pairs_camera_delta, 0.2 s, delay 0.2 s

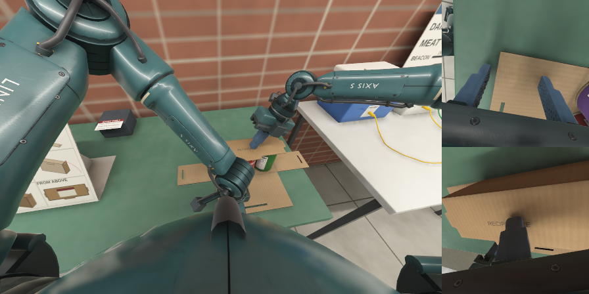R 107 -8 490, -40 66 63, 90 16 40, 0. L 24 181 462, -2 60 80, -16 -79 59, 65. Base. Head 2 48. Camera 1287, 0 -67 -74

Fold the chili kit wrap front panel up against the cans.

R: position x=+0 y=+3 z=+3 rotation rx=-0.2 ry=+0.1 rz=-0.2 grip=+1 | L: position x=-1 y=-2 z=+12 rotation rx=+0.0 ry=+0.0 rz=-0.1 | base forward=+0 left=+0 turn_left=+0.0 | head pan=-0.1 tilt=-0.1
